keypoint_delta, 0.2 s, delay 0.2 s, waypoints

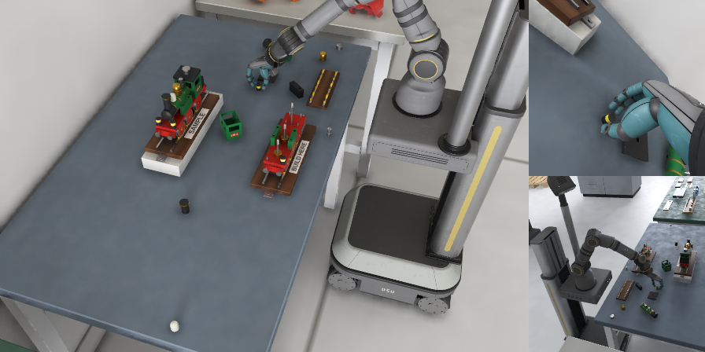R -28 1038 1340, 0 100 0, -84 0 55, 25, tips 12 21 105, 20 57 105, 5 58 105. Base. Camera 1061, -1 74 68, 100 1 0

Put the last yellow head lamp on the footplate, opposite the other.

R500502499494500506506500498t500507500i500496500m500495500 B500500500
